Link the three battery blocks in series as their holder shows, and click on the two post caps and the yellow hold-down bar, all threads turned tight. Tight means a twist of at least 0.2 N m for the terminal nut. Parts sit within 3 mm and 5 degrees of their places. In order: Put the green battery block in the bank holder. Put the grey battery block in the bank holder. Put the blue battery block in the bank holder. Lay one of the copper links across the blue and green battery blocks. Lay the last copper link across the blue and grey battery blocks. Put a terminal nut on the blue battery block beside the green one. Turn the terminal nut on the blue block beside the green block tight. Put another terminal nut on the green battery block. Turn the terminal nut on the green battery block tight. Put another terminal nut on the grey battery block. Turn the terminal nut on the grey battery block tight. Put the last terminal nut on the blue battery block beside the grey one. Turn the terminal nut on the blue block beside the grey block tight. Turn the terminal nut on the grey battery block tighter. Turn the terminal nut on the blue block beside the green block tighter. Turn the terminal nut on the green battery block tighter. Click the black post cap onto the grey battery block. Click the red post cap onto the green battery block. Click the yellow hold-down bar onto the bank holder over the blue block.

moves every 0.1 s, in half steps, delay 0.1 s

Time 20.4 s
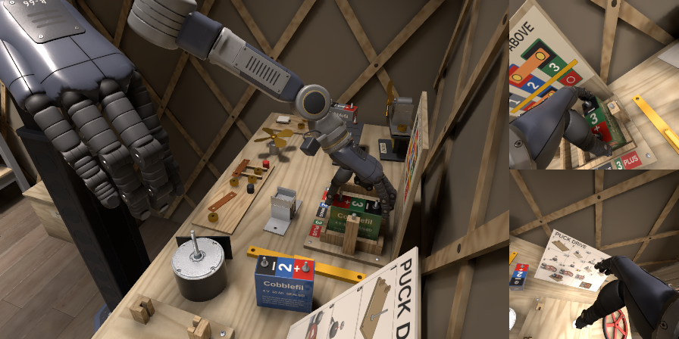C535 R471538311501600500578500438096t515488623i521606624m504606625r487607622l472604602e385525302 L548616382499600495407501537096t516509623i523396624m506396626r490458556l478458551e461523403

Lt500490502
hold
Lt500491501m500506501
L497496503
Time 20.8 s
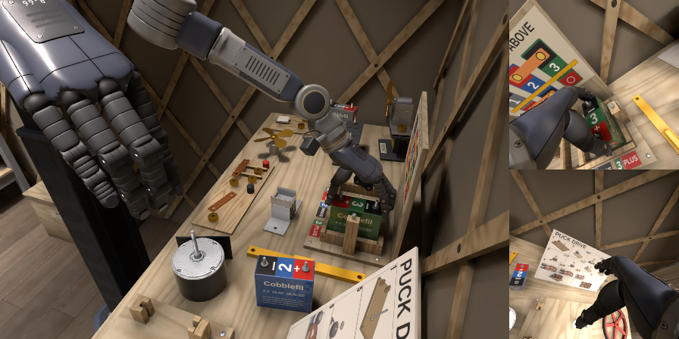C535 R471538311501600500578500438096t515488623i521606624m504606625r487607622l472604602e385525302 L548616382499600495407501537096t516509623i523395624m506395626r490458556l478458551e461523403

L497482503
L499466503
L501452502
L499452504t499492501m500506501e497470497
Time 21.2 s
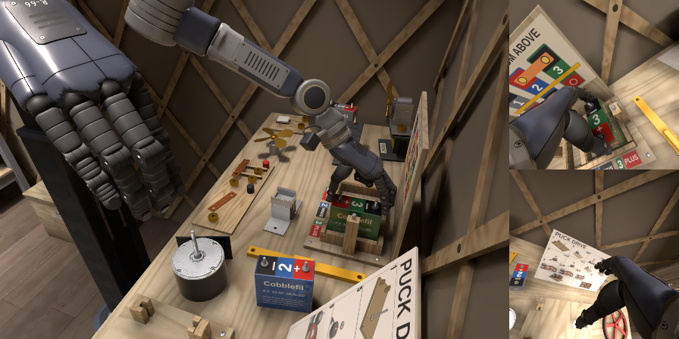C535 R471538311501600500578500438096t515488623i521606624m504606625r487607622l472604602e385525302 L548610381499600495407501537085t516502624i523404626m506399626r490458556l478458551e459519402

L498476505t499507500i501494500m500497500r500502502l500501501
Lt499512499i501489498m500494499r500502506l501502505
Ll500501504
Lm500497499l500501503
